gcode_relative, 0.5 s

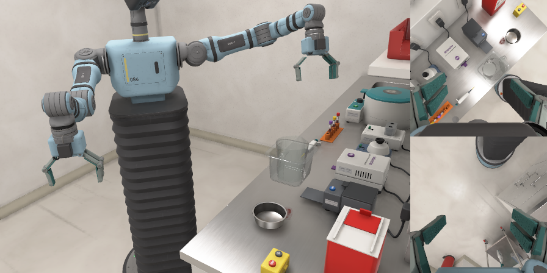R 552 -211 217, 0 0 -100, 0 100 0, 120. L 320 604 374, 33 -3 -94, 1 -100 3, 120. Camera 1411 37 708, -90 13 -42, 16 99 -5

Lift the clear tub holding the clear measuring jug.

T1 G91 G1 X0.0 Y-0.1 Z0.0
T2 G91 G1 X3.7 Y10.9 Z-124.5 A-8.3 B4.9 C-1.9 S120.0
